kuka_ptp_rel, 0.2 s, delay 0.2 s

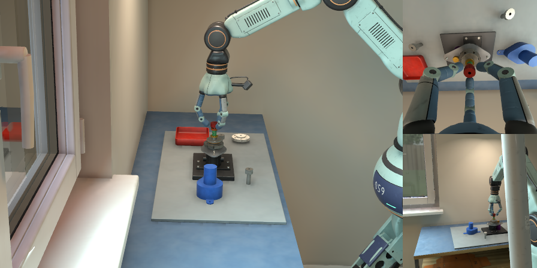R joints 24 30 82 4 59 -64, 499 -228 157, 0 -1 -100, 79 62 0, 29, tips 0 -23 147, 20 11 147, -19 11 147. Torso joints 241. Base. Camera 1174 1484 781, -33 -88 -34, -94 34 3

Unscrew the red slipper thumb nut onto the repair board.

PTP_REL {A1 0.01, A2 0.10, A3 -0.17, A4 0.00, A5 0.24, A6 25.42}
GRIP(29.5)
